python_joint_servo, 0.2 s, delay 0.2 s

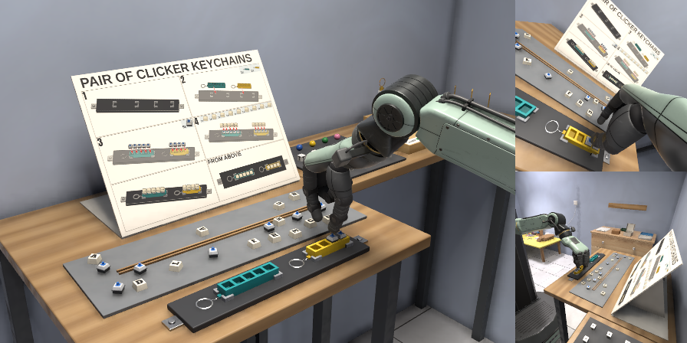R joints -18 -8 112 -13 -65 17, 521 116 58, 7 -3 -100, 100 3 7, 10, tips 19 35 149, 21 77 150, 8 52 89, -13 48 80. Torso joints 727. Base. Camera -148 647 486, 80 -47 -38, -51 -86 0
arm.servo_j([-0.314, -0.143, 1.958, -0.225, -1.138, 0.296])
arm.gripper.move(0.010)
arm.move_thumb(0.019, 0.035, 0.149)
arm.move_index(0.021, 0.077, 0.150)
arm.move_middle(0.008, 0.052, 0.089)
arm.move_ring(-0.013, 0.048, 0.080)
torso.move(0.727)
base.move(0.000, 0.000, 0.000)

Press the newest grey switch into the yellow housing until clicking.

arm.servo_j([-0.313, -0.141, 1.914, -0.230, -1.097, 0.306])
arm.move_index(0.021, 0.076, 0.150)
arm.move_middle(0.007, 0.052, 0.089)
